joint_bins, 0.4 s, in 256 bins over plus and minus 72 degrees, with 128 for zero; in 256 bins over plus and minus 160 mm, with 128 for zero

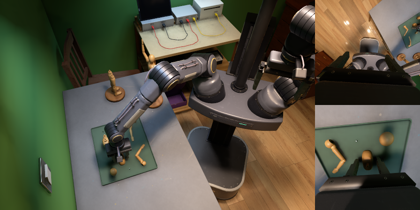R joints 7 59 -41 73 23 47 -83, 519 -449 27, 0 0 -100, 64 -77 0, 52. L joints -42 19 1 59 -17 115 37, 371 72 547, 0 0 -100, 0 -100 0, 110. Torso joints 582. Base. Camera 971 -83 1088, -60 -23 -77, -35 94 -1

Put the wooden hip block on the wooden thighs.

128 128 128 128 128 128 128 0 128 128 128 128 128 128 128 255 128 128 128 128
